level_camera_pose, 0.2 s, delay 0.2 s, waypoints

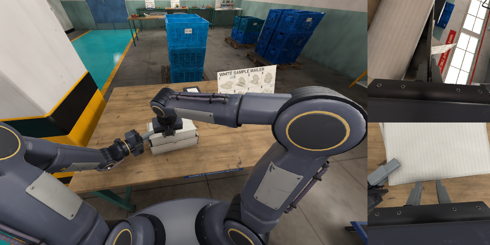R -68 444 344, -5 97 22, 97 0 22, 29. L -151 479 373, 71 16 69, -6 -96 29, 6. Base. Camera 592, 0 73 68, 100 0 0
R483611336495597522597500522029 L462620343571516569494404529006 B500500500

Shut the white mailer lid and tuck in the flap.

R484614344496599515597500522029 L462620344571515569494404528021
